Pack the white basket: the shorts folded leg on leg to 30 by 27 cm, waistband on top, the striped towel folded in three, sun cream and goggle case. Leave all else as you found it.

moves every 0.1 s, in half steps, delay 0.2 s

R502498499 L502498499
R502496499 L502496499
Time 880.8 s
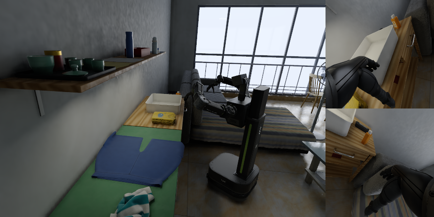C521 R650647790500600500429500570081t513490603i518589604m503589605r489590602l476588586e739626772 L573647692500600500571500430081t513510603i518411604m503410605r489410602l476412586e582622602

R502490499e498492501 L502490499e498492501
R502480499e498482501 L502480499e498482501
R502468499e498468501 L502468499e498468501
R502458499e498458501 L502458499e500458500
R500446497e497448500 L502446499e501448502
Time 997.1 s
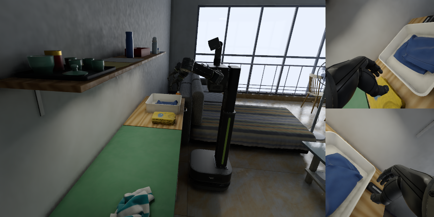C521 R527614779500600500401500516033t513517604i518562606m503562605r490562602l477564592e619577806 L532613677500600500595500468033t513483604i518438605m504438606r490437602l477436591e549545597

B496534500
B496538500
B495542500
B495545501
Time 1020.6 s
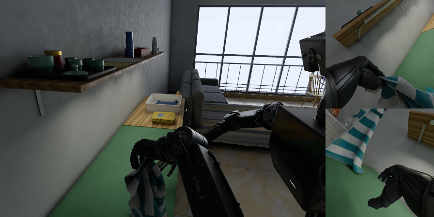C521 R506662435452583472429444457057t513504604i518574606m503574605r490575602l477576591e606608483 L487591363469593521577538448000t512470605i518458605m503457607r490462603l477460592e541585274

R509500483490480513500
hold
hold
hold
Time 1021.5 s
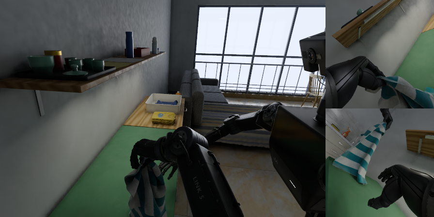C521 R508662431449574456444433451057t513504604i518574606m503575605r490575602l477576591e605612481 L487591363469593521577538448000t512470605i518458605m503457607r490462603l477460592e541585274

R519496495484518490500l501500500 L500468510500494500500
R522494495480524488500 L498462514500492500500
R523494494478528485500l500501500 L497458515500490500500e483464524
R524492491475530484500 L495458517500490500500e485452520
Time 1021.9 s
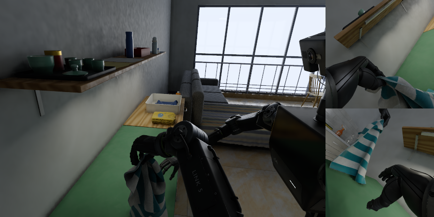C521 R509662431450574456439433457067t513500605i518579606m503579605r489579602l477580590e607613481 L486588364468593520578537450000t512470605i518458605m503457607r490462603l477460592e540583276

R524492491475530484500l499501500 L495458517500488500500e486442518
R524494491473530485500 L494458515500488500500e486446521
R525494493473530485500e535530480 L494462515500488500500e489452524
R523496494472530487500e554548465 L495466517501490502500e489458524
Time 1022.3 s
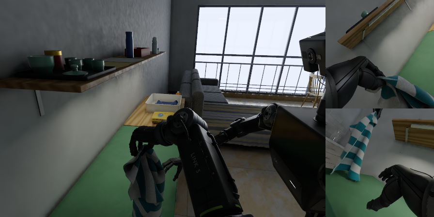C521 R513661429449572454427435479067t513500604i518579606m503579605r489579602l477581589e615616480 L485581367467593518581537454000t512470605i518458605m503457607r490462603l477460592e537577279

R522496493472530487500 L494470518501488502500e492462522
R521496494472530487500 L494474518501488502500e491462527
R520496497473530488500 L494478518500488500500e491466530
R518496496473530488500 L492482516500488500500e493468526
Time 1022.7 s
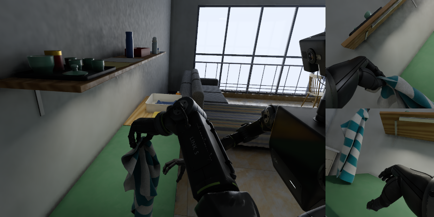C521 R516660428447569451421439500067t513500604i518579606m503579605r489579602l476580590e623622475 L484576370466593516583538459000t512470605i518458605m503457607r490462603l477460592e536570282

R518498496471530489500 L492484516500488500500e494470525
R516498495473530491500e544550430 L491486517500488500500e494468528
R516498495473530491500e542548424 L491486517500488500500e495470529
R515498496473530491500 L491488517500486500500e495470529
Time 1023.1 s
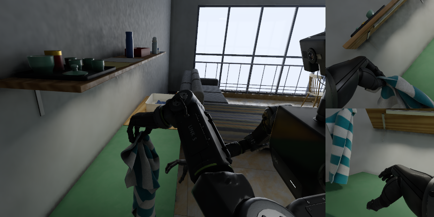C521 R518659428443565450419446522067t513500604i518579606m503579605r489579602l476580590e632631466 L482574373465593514586537465000t511470605i518458605m503457607r490462603l477460592e534565286

R515498496471530492500 L491488517501486502500e497470528
R515498496470530491500 L491488517501486502500e496472531
R516498495471530492500 L491488517501486502500e498470532
R515498496471530492500 L489490519500486500500e499468534
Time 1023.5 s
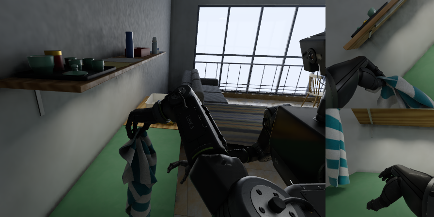C521 R520659427439561450421455542067t513500604i518579606m503579605r489579602l476580590e638638454 L480572376465593512588537471000t511470605i518458605m503457607r490462603l477460592e534560291

R515498496471530492500 L489490519498486501500e499472534
R515500496469530494500 L489492519498486501500e500472536
R513500494469530494500 L489492519500486500500e500474536
R512500496469532494500 L488492520500486500500e501474537
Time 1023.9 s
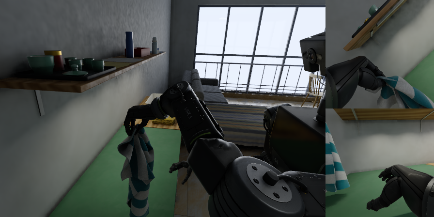C521 R522659427433556450427467560067t513500604i518579606m503579605r489579602l476580590e643643439 L478571378464593509590537477000t511470605i518458605m503457607r490462603l477460592e534555296

R512498496469532494500 L488492520500486500500e503472539
R511498494471530495500 L486492518501486502500e503474539
R509500495471530495500e495502403 L486494518501486502500e503476539
R509500495472528497500e494498418 L486494518501486502500e503478539
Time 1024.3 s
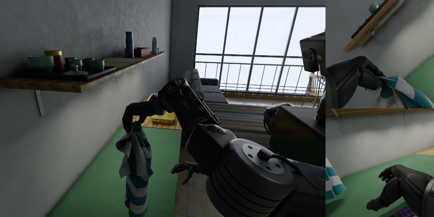C521 R524659426427550453438480576067t513500604i518579606m503579605r489579602l476580590e645646423 L476570382463593506591537484000t511471605i518458605m503457607r490462603l477460592e534551301

R508500497473528498500e492496432 L488496517500486500500e504480538
R506500495478522497500e494496447 L491498515e506480533
R505500496483518498500e493498462 L494498512500492500500e505482526
hold
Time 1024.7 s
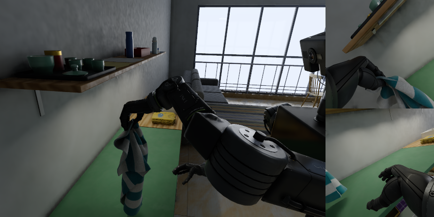C521 R525659426421545458450494586067t513500604i518579606m503579605r489579602l476580590e644646409 L473570384463593503592537491000t511470605i518458605m503457607r490461603l477460592e534547307

R502498499494506499500 L500496503
hold
hold
hold
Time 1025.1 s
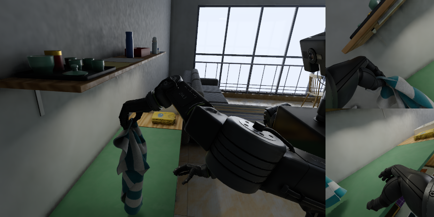C521 R525659426419543460455499589067t513500604i518579606m503579605r489579602l476580590e644646405 L473570386463593502593537493000t511470605i518458605m502457607r490461603l477460592e535545310

hold
hold
hold
hold
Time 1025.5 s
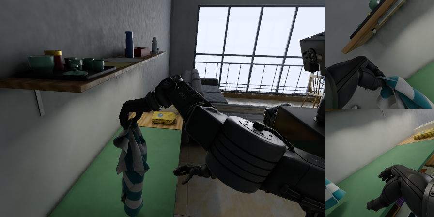C521 R525659426419543460456500590067t513500604i518579606m503579605r489579602l476580590e644646404 L473570386463593502593537493000t511470605i518458605m502457607r490461603l477460592e535545310

hold
hold
hold
hold
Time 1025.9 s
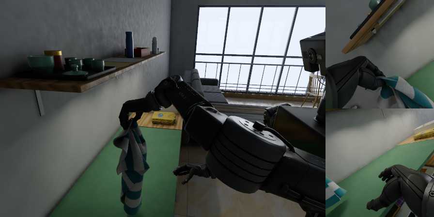C521 R525659426419543460456500590067t513500604i518579606m503579605r489579602l476580590e644646404 L473570386463593502593537493000t511470605i518458605m502457607r490461603l477460592e535545310

hold
hold
hold
hold
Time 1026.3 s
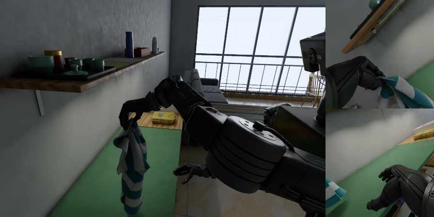C521 R525659426419543460456500590067t513500604i518579606m503579605r489579602l476580590e644646404 L473570386463593502593537493000t511470605i518458605m502457607r490461603l477460592e535545310

hold
hold
hold
R492498496501494502500
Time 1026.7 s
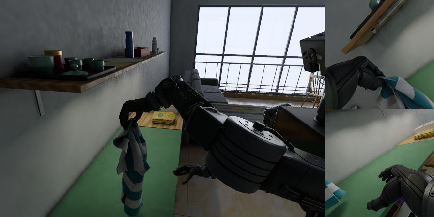C521 R525659426419543460456500590067t513500604i518579606m503579605r489579602l476580590e644646404 L473570386463593502593537493000t511470605i518458605m502457607r490461603l477460592e535545310

R479500493501488502500e487510551
R460500488501476502500e471514602
R444502483500466500500e453512647
R431502480500458500500e435504666
R426504480500454500500
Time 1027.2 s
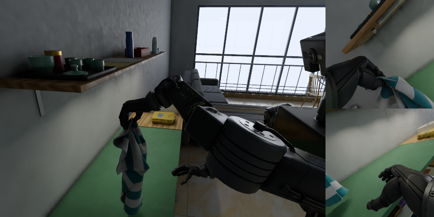C521 R522659425421543456451499587067t513500604i518579606m503579605r489579602l476580590e642647410 L473569385463593502593537493000t511470605i518458605m502457607r490461603l477460592e535545310

R423504479500454500500
R424502481499454498500
R436500484499462498500
R454500490502472499500
